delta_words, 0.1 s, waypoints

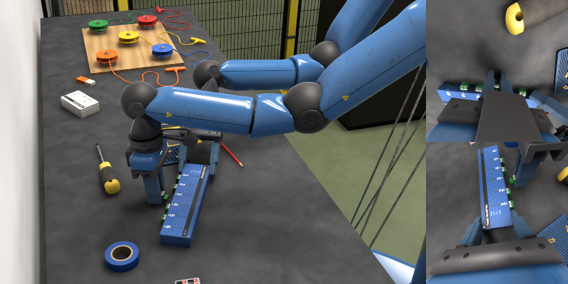R -35 693 957, -11 71 -70, -99 0 16, 60. L -119 697 871, 9 100 -3, 22 1 97, 15. Base. Camera 1565, 0 54 84, 100 0 0

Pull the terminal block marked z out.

R left 2 down 1 tipright 1 close 10 L left 5 down 3 near 2 ccw 2 tipright 1 close 15 B500500499
